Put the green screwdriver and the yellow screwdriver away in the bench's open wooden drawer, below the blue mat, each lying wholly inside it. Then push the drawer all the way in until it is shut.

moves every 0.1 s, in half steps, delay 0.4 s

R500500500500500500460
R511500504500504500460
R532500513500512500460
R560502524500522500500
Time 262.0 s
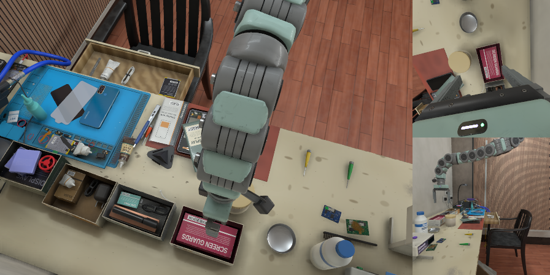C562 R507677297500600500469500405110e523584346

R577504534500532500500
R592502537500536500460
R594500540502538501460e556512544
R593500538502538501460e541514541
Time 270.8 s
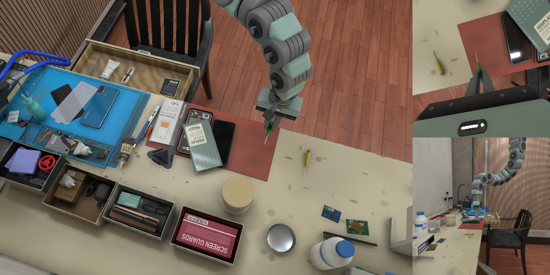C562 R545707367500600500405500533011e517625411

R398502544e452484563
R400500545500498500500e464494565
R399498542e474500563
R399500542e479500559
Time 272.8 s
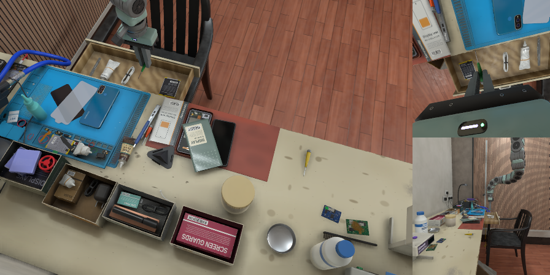C562 R446708430501600500405501531011e482617466

R500526500
hold
R501502498
hold
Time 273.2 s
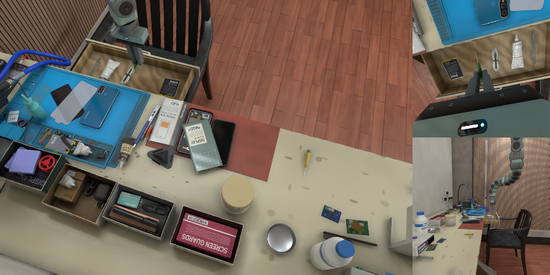C562 R438718438501600500405501531011e480620466

hold
R499512497
R499532497
R499552497
R499566502500502500500
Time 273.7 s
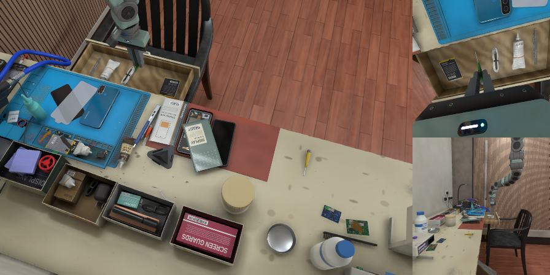C562 R438720438500600501405499531011e480622465

R500564500
R498550499501500503500
R501536503
R499520502501500503517
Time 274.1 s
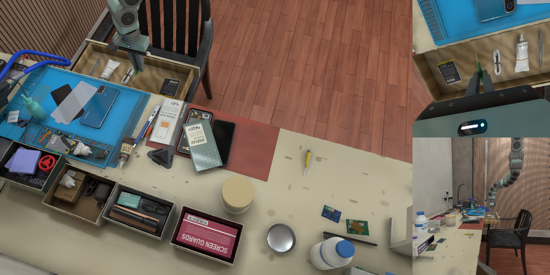C562 R438727438500600500405500531011e480626461

R500508500
R502504501
hold
hold
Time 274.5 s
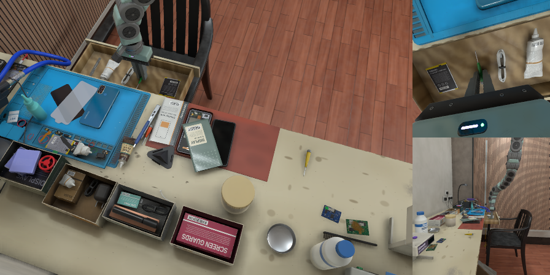C562 R438738438501600499405501531011e480631453

hold
hold
hold
R498478499
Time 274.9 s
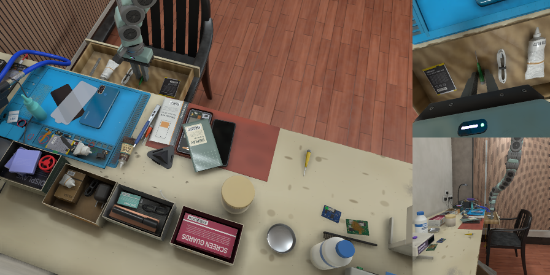C562 R438739438500600499405500531026e480632453

R498450499500500500514
R499422502
R503402499
R517398486
R536408476
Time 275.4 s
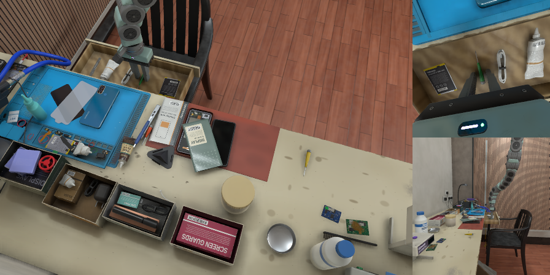C562 R438738437500600499405500532028e480631454

R556432456e516472516
R575460443500500496500e524492497
R582482433
R585496433
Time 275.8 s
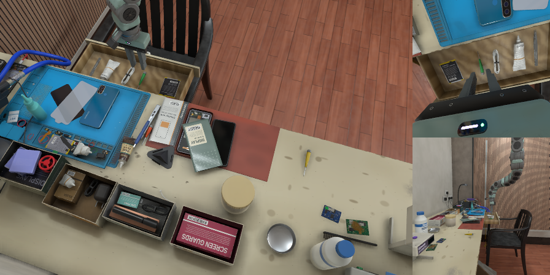C562 R439718436499600500405499531032e481621466

R587500429
R588500427499498497500
R587502429
R589502430
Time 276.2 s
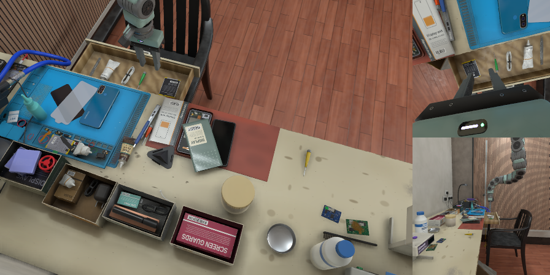C562 R454708425499600500405499531042e486617467

R587500429
R586500431
R587500429499498497500
R588500432
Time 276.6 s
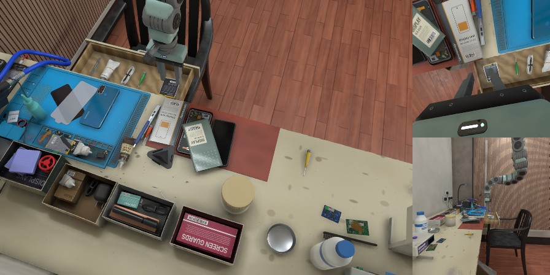C562 R473708409499600500405499530042e492621459

R590498436
R593500439
R595500443500498500500
R596500446
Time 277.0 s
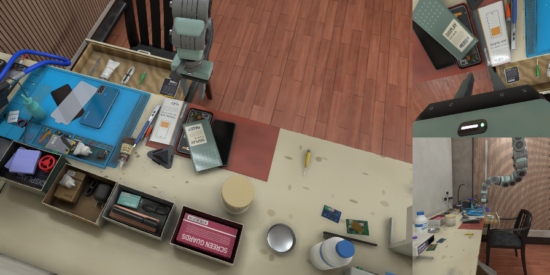C562 R491708394500600500405500530042e499626448

R598500451
R599500452
R601498453
R600496450
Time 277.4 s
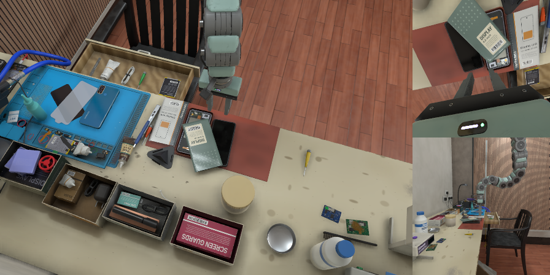C562 R511708381500600500404500529042e509631435

R600498450501498498500
R600500450
R599498449498498499500
R602498451
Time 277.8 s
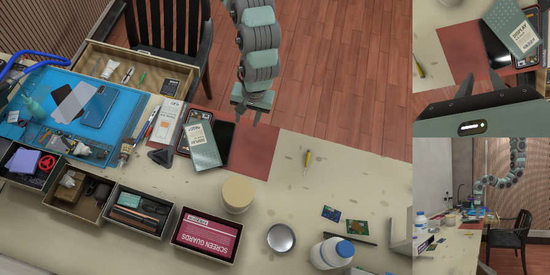C562 R533708370500600500404500529042e521633423

R600502455
R596508455
R578522463
R559534471
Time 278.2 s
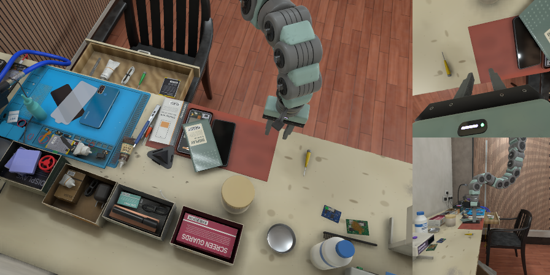C562 R554708359500600501404500528042e536633410

R531538485
R509532496
R496520500
hold
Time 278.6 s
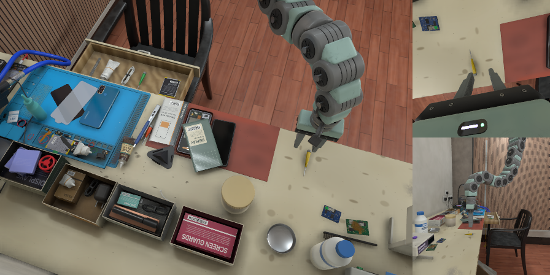C562 R575711350500600501404500527042e552632399

R497502501
hold
hold
hold
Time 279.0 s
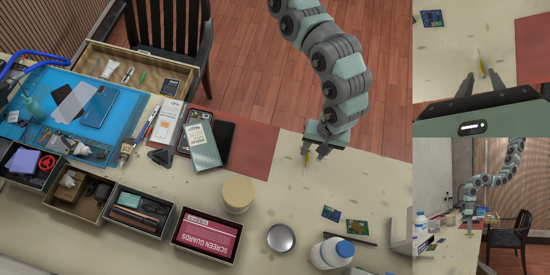C562 R579717348500600500404500527042e556633396

R498508499500502500500
R498516499500506500500
R498524499500506500500
R498526499500506500482
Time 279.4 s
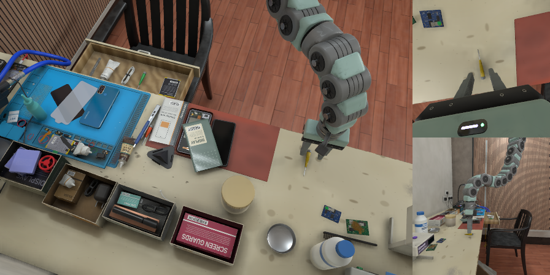C562 R579717348500600500404500527042e556633397

R499518497
R501510498
hold
hold
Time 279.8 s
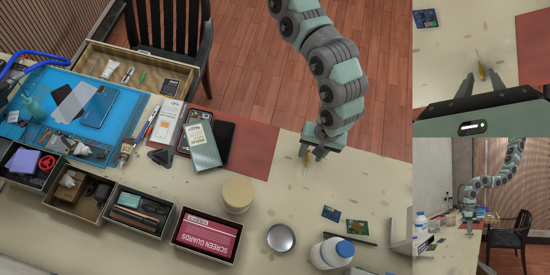C562 R578722348500600500405500531042e556634396

R500500500500500500469
R500500500
hold
hold
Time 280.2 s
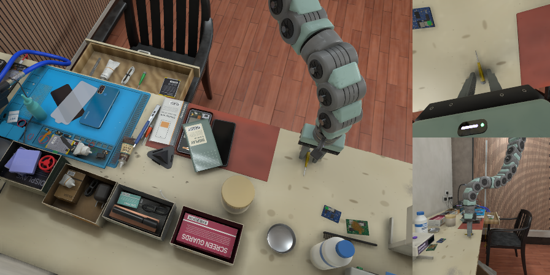C562 R578724348500600500405500532026e557634396

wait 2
R500476500
R494452503
R472436514
R444434526
